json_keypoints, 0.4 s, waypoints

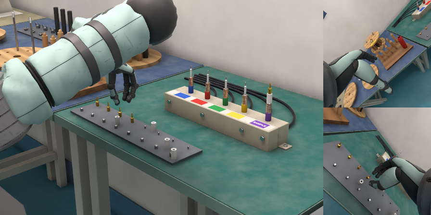R 533 22 78, 1 -1 -100, 100 8 1, 17, tips 13 25 104, 20 54 106, 5 54 105. L 373 467 290, 0 0 -100, -100 0 0, 81, tips 13 10 103, 18 -89 104, 3 -90 105. Base. Camera -185 -946 544, 61 70 -38, 75 -66 -2
{"right": {"points": [532.0, 22.9, 197.6, 514.4, 20.6, 77.5, 550.9, 23.5, 77.7], "thumb": [12.8, 24.7, 104.3], "index": [19.9, 54.0, 105.5], "middle": [5.1, 53.9, 105.4]}, "left": {"points": [373.0, 466.8, 410.1, 322.5, 466.7, 290.2, 423.1, 466.7, 290.0], "thumb": [12.7, 10.3, 103.3], "index": [17.8, -89.0, 104.3], "middle": [3.5, -89.5, 105.2]}, "base": [0.0, 0.0, 0.000]}

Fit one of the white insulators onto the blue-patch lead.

{"right": {"points": [522.1, 33.4, 172.7, 504.3, 31.3, 52.6, 540.7, 34.2, 52.7], "thumb": [12.8, 24.8, 104.3], "index": [19.6, 54.4, 105.5], "middle": [5.1, 53.8, 105.5]}, "left": {"points": [372.9, 466.8, 410.0, 322.4, 466.6, 290.1, 423.0, 466.6, 289.9]}, "base": [0.0, 0.2, 0.000]}
